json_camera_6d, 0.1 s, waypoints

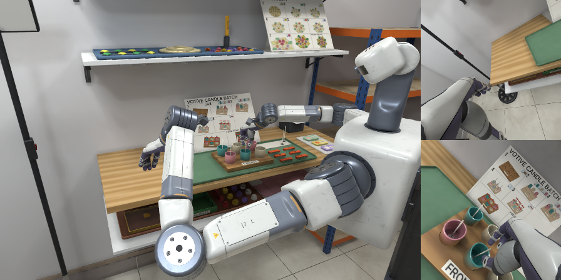R 176 21 1417, -6 90 44, -59 -38 71, 12, tips 15 28 124, 15 66 125, 6 43 74, -9 40 66, -22 39 59. L -144 98 888, -1 92 39, 73 28 -62, 96, tips 15 12 123, 21 -106 124, 4 -106 125, -12 -107 122, -28 -104 102. Base. Camera 675, 2 -92 -39
{"right": {"position": [0.176, 0.021, 1.417], "rotation": [-0.807, 0.218, -0.549, -0.588, -0.384, 0.712], "gripper": 0.012, "thumb": [0.015, 0.028, 0.124], "index": [0.015, 0.066, 0.125], "middle": [0.006, 0.043, 0.074], "ring": [-0.009, 0.040, 0.066], "little": [-0.022, 0.039, 0.059]}, "left": {"position": [-0.144, 0.098, 0.888], "rotation": [0.684, -0.276, 0.676, 0.730, 0.277, -0.625], "gripper": 0.096, "thumb": [0.015, 0.012, 0.123], "index": [0.021, -0.106, 0.124], "middle": [0.004, -0.106, 0.125], "ring": [-0.012, -0.107, 0.122], "little": [-0.028, -0.104, 0.102]}, "base": [0.000, 0.000, 0.000]}

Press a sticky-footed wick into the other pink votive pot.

{"right": {"position": [0.176, 0.019, 1.416], "rotation": [-0.807, 0.218, -0.549, -0.588, -0.384, 0.712], "gripper": 0.012, "thumb": [0.015, 0.028, 0.124], "index": [0.015, 0.065, 0.125], "middle": [0.006, 0.043, 0.074], "ring": [-0.009, 0.040, 0.065], "little": [-0.022, 0.039, 0.058]}, "left": {"position": [-0.144, 0.098, 0.888], "rotation": [0.683, -0.276, 0.676, 0.730, 0.277, -0.625], "gripper": 0.096, "thumb": [0.015, 0.012, 0.123], "index": [0.021, -0.106, 0.124], "middle": [0.004, -0.106, 0.125], "ring": [-0.012, -0.107, 0.122], "little": [-0.028, -0.104, 0.102]}, "base": [0.000, 0.001, 0.000]}
